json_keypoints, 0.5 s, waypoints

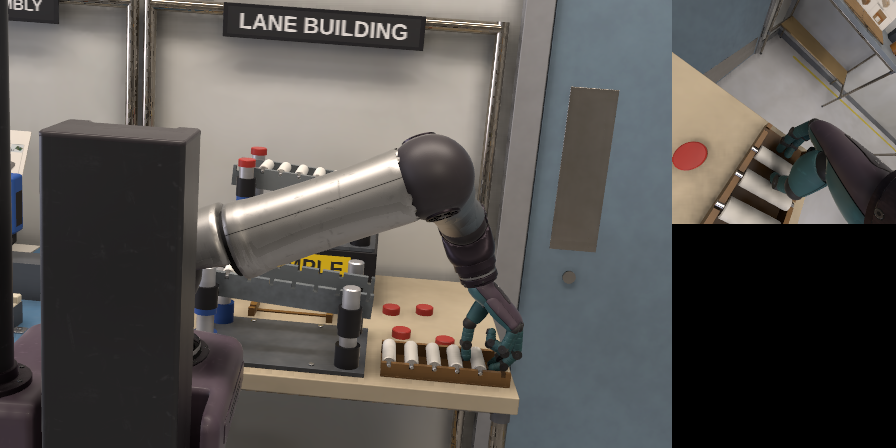R 370 -469 887, 1 26 -97, -5 -96 -26, 30, tips 15 24 125, 24 69 126, 6 69 125, -10 40 66, -21 39 60. Camera -931 -210 1408, 97 -1 -23, 1 -100 7
{"arm": {"points": [368.8, -499.8, 1003.2, 371.6, -444.4, 893.9, 369.0, -492.7, 880.8], "thumb": [15.2, 24.1, 124.6], "index": [23.6, 69.0, 125.8], "middle": [6.2, 69.3, 125.3], "ring": [-9.5, 40.3, 65.6], "little": [-20.9, 38.7, 59.7]}}

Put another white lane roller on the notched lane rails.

{"arm": {"points": [369.6, -497.0, 1001.4, 372.2, -448.2, 890.3, 370.2, -483.7, 880.7], "thumb": [15.2, 31.1, 124.6], "index": [23.6, 60.8, 125.9], "middle": [6.2, 64.2, 125.3], "ring": [-9.6, 40.3, 65.2], "little": [-20.7, 38.6, 59.8]}}
